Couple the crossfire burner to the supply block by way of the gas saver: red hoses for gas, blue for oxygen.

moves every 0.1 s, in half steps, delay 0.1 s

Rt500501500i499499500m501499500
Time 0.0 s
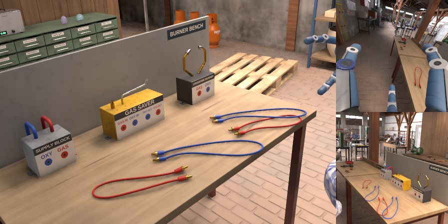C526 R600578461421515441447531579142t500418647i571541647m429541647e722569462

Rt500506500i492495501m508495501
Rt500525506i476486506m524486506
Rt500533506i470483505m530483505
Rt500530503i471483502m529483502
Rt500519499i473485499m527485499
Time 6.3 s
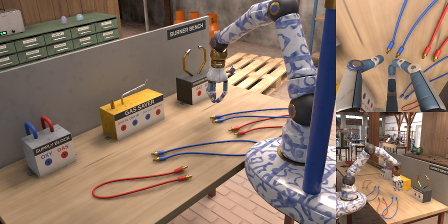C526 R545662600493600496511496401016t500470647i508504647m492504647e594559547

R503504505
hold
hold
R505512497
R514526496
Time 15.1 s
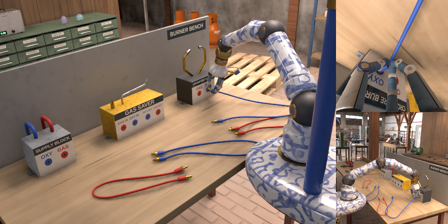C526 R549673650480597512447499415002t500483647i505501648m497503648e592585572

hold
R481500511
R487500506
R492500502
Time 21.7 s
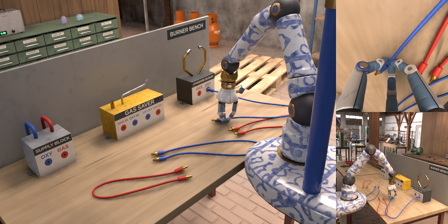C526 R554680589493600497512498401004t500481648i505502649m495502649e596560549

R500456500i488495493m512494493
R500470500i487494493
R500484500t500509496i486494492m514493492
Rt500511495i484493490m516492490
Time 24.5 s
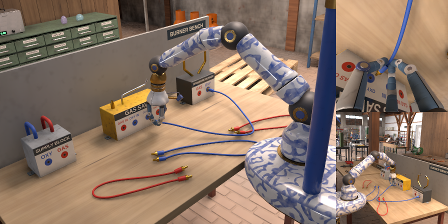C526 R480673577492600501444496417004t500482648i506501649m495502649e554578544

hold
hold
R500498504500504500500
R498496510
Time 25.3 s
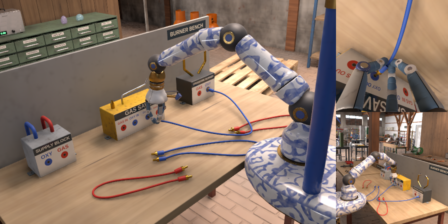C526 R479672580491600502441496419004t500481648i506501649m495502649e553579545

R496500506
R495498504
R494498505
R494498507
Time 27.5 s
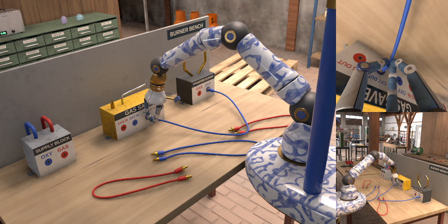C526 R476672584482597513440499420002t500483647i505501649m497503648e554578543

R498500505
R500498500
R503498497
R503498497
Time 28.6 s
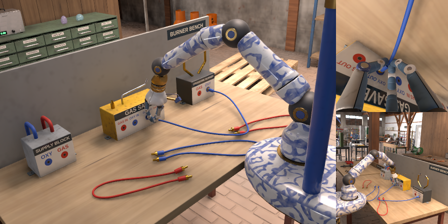C526 R476673583480597514440499420002t500483647i505500648m496502649e555575542

Rt500490499i504505500
Rt500493500i500502498m500501498
Rm501500498
hold
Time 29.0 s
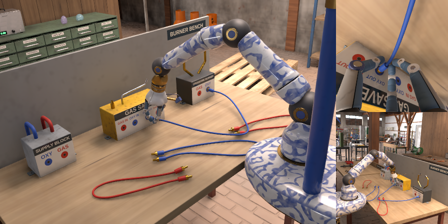C526 R476673583480597514440499420015t500472646i508504648m492504648e555575542

hold
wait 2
R506488495
R515476489500498500500
R534462482502494499500
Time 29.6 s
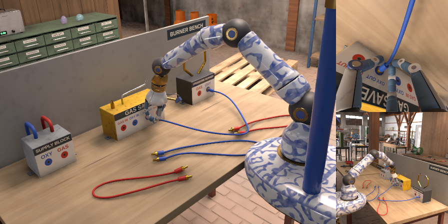C526 R477672582480597514440499420015t500470646i508504647m492504647e555574542

R558456478501490497500
R585464479504480498500
R605478485507472501500
R613490488514468502500
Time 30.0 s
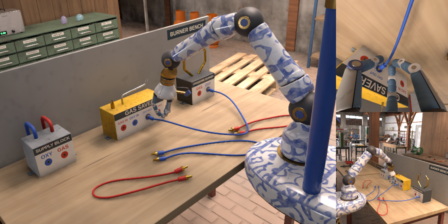C526 R489664578479597514448501415016t500470646i508504647m492504647e566564538

R612498490519464502500
R608502490520462500500
R607502493520462495500
R605500494512462488500
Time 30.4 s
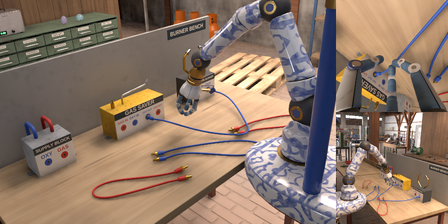C526 R512662575473594520472512405016t500470646i508504647m492504647e584552530

R600500493503464479500
R599502496492464473500
R595502496483464473500
R593508497479464474500
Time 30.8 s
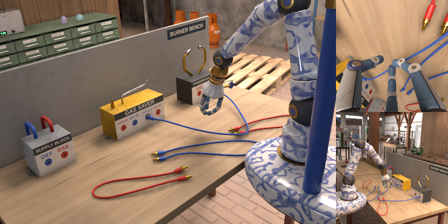C526 R535663574479596516502517402016t500470646i508504647m492504647e595548523

R595516496478468477500
R588524495482474484500
R573528497487478491500
R552524498493486494500
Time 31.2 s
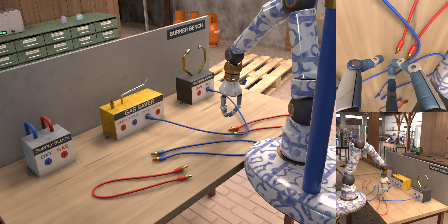C526 R556666572492600499527501404016t500470646i508504647m492504647e600549526

R532516498497494497500
R515508500499498498500
hold
hold
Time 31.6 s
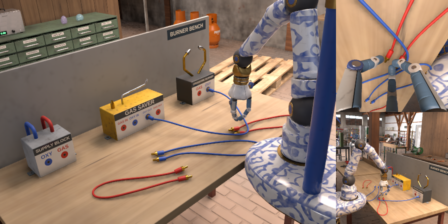C526 R564670571494600495534497406016t500470646i508504647m492504647e602549528

hold
R502506499500504500500
R506516499500508500500
R512528497498518501500
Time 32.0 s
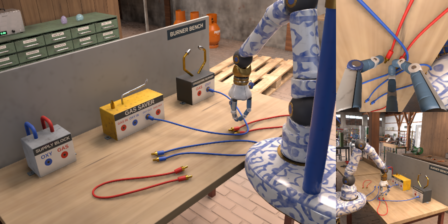C526 R564671571494600495533497405016t500470646i508504647m492504647e602549528

R514536498496526502500
R513542499498522501500
R508542498498514501500e490514531
R504532498
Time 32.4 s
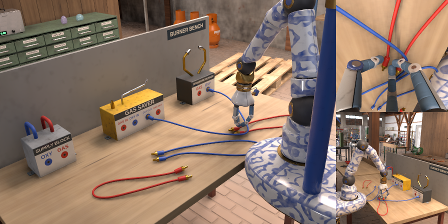C526 R567679571493600494518496402016t500470646i508504647m492504647e602551534

R502520499
R500508500
Rt500499501
R500504500500500500500i499500500
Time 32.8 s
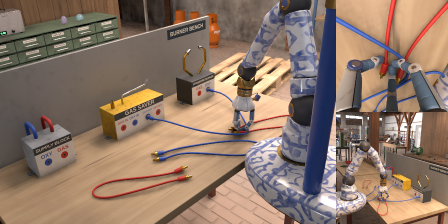C526 R567683571493600495516496401015t500471646i507504646m492504647e600553538

Rt500498502
Ri499499501
Rt500497502
R502504499t500505500i496497500m505497500
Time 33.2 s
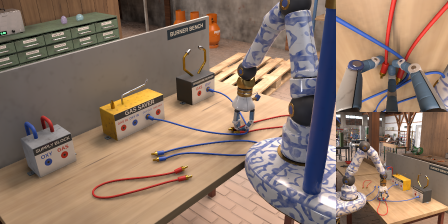C526 R567683571493600495515497401015t500471646i507504647m492504647e600553537

R502502499t500506500i495497500
R503502501i494497499m506497499
R503502501t500506500i495497499m507497499
Rt500507500m508497498
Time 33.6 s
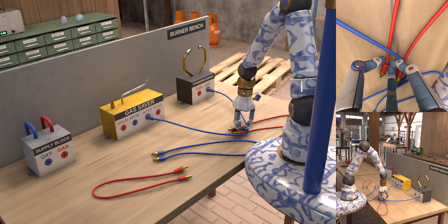C526 R568683571493600495515496401010t500475647i504503648m492503649e601553537

R503502501t500507499
R503504503t500504499m507497497
Rt500508497i490495495m513493493
Rt500512495i485492491m519490489
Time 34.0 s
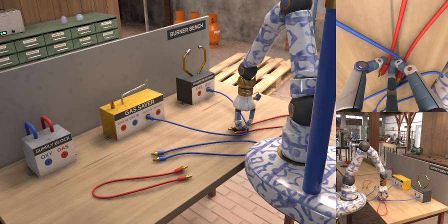C526 R568682571492600495515496401008t500478648i505502649m492504650e601553537

Rt500514494i482491488m522488486
R502500499t500514494
R502490499
R500474500
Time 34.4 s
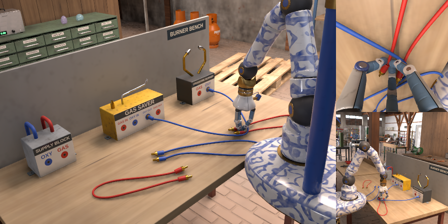C526 R568682571492600494515496401005t500480647i503499648m494504650e601553537

R500456500t500510496i486495492m516489490
R500452500t500507497i490497494m513491492
R499462498t500508496i489496493m514491491
R500478500t500509496i487495492m516490490
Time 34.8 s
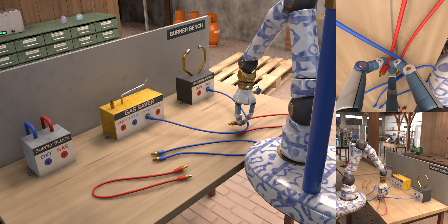C526 R568674571492600495516496401005t500480647i503499648m494505650e602550530

Rt500511495i486495491m517489489
Rt500512495i484494490m518488488
Rt500513494i483493489m520487486
Ri482493489
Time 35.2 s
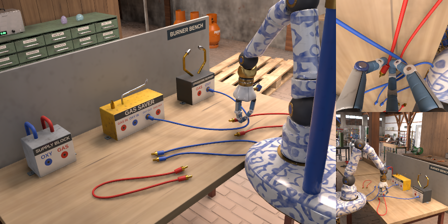C526 R568672571492600495516496401005t500480647i503499647m494505650e602549527

R498498505500502500500
R494500516500504500500m520487486
R487500534499510498500
R480498553501518497500
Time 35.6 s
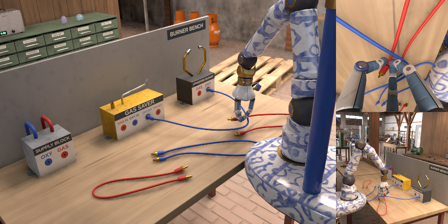C526 R567672573493600495513496401003t500480647i503498647m497504648e602549529

R475498569501528497500
R471500580501536497500
R470500582501542497500
R469500580502544499500
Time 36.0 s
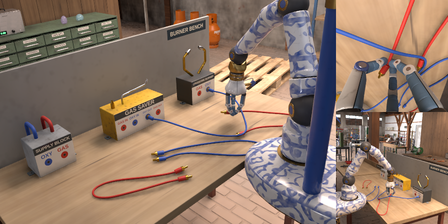C526 R562672589494600496490495401004t500480647i503498648m496505649e599554539

R470498578502544499500
R470500578502546499500
R470500578502546499500
R469500580502546499500
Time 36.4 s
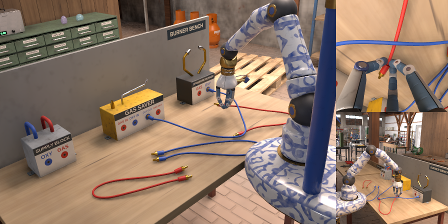C526 R555672607494600498457496410004t500480647i503498648m496505649e594561550

R467500581504544498500
R462500581504540498500
R460500576502536499500
R457502564502528499500
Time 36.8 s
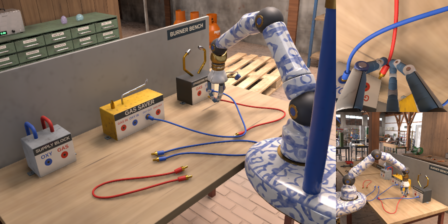C526 R548672625496600500430497429004t500480647i503498648m496505649e586570559

R460502547503516501500
R471500529503506501500
R487500515
R494500507
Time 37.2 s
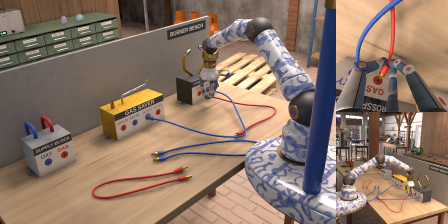C526 R541673634496600501423498437004t500480647i503498648m496505649e580580566

hold
hold
hold
R499500503499500498500
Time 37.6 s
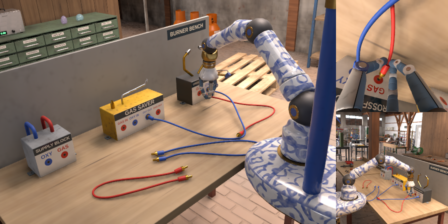C526 R540673634496600502423498436004t500480647i503498648m496505649e580581566

R498502505497498497500
R494504507497498497500
R494502505497498497500
R495500504
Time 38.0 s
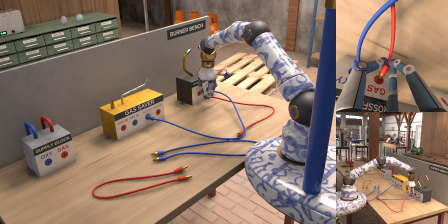C526 R540673636498600500424498436004t500480647i503498648m496505649e578584567

R496500506
R496498506
R495500504
Rt500510496i487496492m514489490
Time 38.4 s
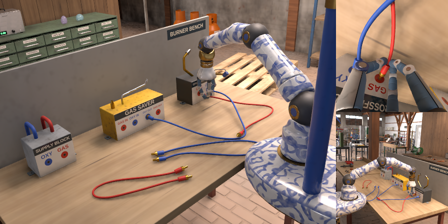C526 R539673637498600499424498435004t500480647i503498648m496505649e577586569

R499500503t500507497i490498494m510491493
R499498503
R498498501i490498495
R498496501
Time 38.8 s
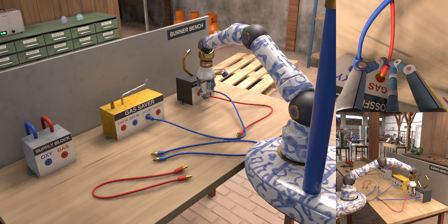C526 R538673637498600499424498435005t500480647i503499647m496506649e577587569

R498496501
R498496501
hold
R499498503
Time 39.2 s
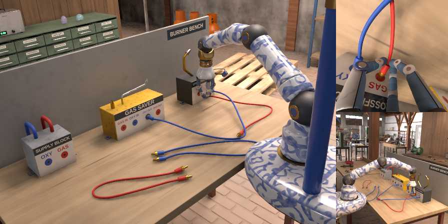C526 R538673637499600499424498435004t500479647i503498648m497505648e577587569

R497498503t500508497i489497494m510491493
Rt500509497i488497493m512490492
Rt500510496i486496492m513488491
Rt500511495i485495491m514488490
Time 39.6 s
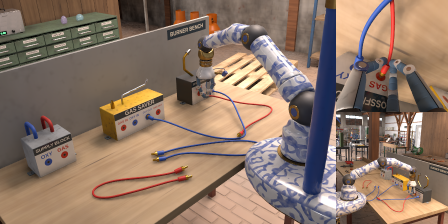C526 R538672638499600499424498435004t500480647i503498648m498505648e577588569

Rt500512495i484494490m515487489
Rt500513495i482494489m517486488
R498498501504500505500t500519491i476490482m523482480
R495500504512500512500t500523488i471487476m528479474
R494498505522500519500t500523488m528478474
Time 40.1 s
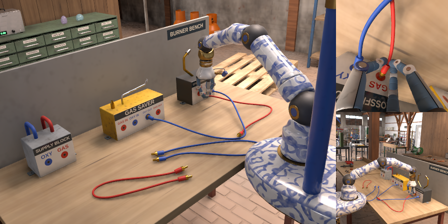C526 R538673638497600500424498435004t500480647i503498647m498507649e577586569

R492498506526500523500i471487475
R492498506520500519500
R487496510511500510500
R484498514
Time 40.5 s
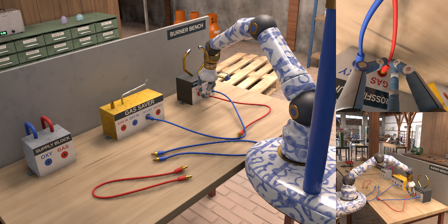C526 R537673639484598515424497435005t500481647i503498647m502508647e583578565

R483498515
R483500515501500502500
R484498512
hold
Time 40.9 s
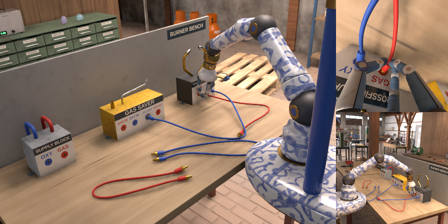C526 R536673640483597516423497436005t500481647i503498647m502508647e582578565

hold
R486498509
R492498506
R496498502
R501498497
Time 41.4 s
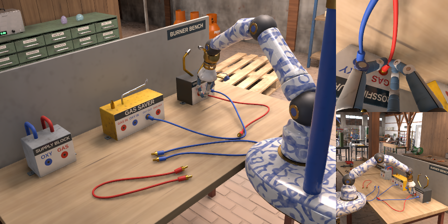C526 R536673640483597516423497436005t500481647i503498647m502508647e583578565

R503498497
R503498497
R503498497
hold
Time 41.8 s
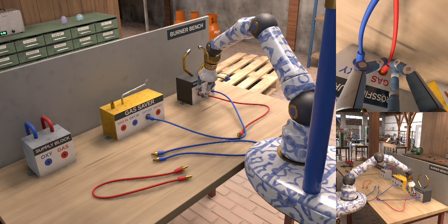C526 R536673639482597517424497436005t500481647i503498647m502508647e584577564

hold
Rt500489500i504506501m490496501
hold
Rm490496501
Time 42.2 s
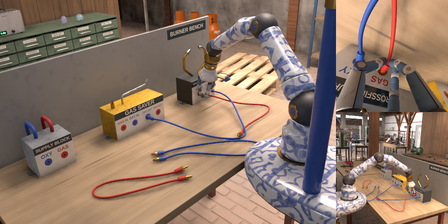C526 R536673639482597517424497435009t500476646i504498647m499509648e584576564

Ri503505500m497496499
Rm500498498
Ri500501499m500497498
R502500499m500497497
Rm501496497
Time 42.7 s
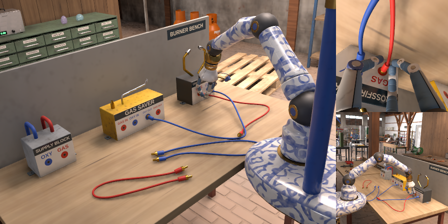C526 R537672639482597517424497435016t500470647i507504647m492505647e584576564

Rm502495497
Rm502495499
Rm502496500
Rm503496500
R503498501m503497500
R506490495m501499501
R511478486500498500500m499500501
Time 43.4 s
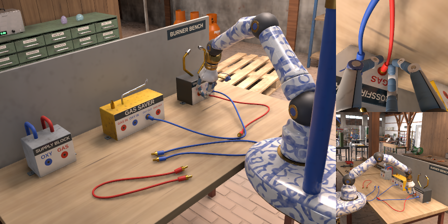C526 R537672639482597517424497435014t500470647i508504647m495503646e584576564

R520464467501490497500m499502500
R530456445504480494500
R535466427507466492500
R534480416511456491500
